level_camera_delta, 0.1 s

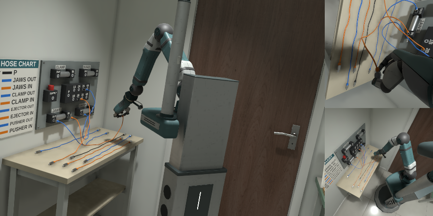R -180 431 1939, 12 66 74, -89 40 -21, 0, tips 18 33 106, 18 58 108, 6 37 72. Base. Camera 602, 3 18 98, 99 -15 0

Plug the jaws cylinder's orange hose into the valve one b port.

R483483468501483492500t500504498i501494497m500500500
